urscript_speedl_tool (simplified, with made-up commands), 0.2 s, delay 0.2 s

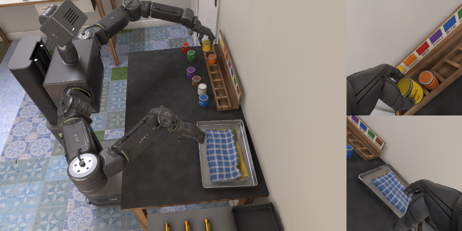R 24 846 542, 6 100 0, 100 -6 8, 72, tips 13 -3 104, 17 82 105, 3 82 105, -11 82 102, -23 82 89. L 145 881 1207, 8 100 0, -99 8 -8, 39, tips 13 -14 104, 18 -66 106, 3 -64 105, -10 -58 102, -23 -60 92. Base. Camera 998, -4 79 62, 100 5 0

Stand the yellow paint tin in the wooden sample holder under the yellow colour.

right: speedl(in_tool([0.000, 0.000, 0.000, 0.00, 0.00, 0.00]), a=5)
right: rq_move(25)
right: set_thumb([0.000, 0.000, 0.000])
right: set_index([0.000, 0.000, 0.000])
right: set_middle([0.000, 0.000, 0.000])
right: set_ring([0.000, 0.000, 0.000])
right: set_little([0.000, 0.000, 0.000])
left: speedl(in_tool([-0.007, -0.005, 0.067, 0.00, 0.00, 0.00]), a=5)
left: rq_move(179)
left: set_thumb([0.000, 0.007, 0.001])
left: set_index([-0.001, -0.005, -0.003])
left: set_middle([0.000, 0.000, 0.000])
left: set_ring([0.000, 0.000, 0.000])
left: set_little([0.000, 0.000, 0.000])
set_base([0.000, 0.000, 0.00])
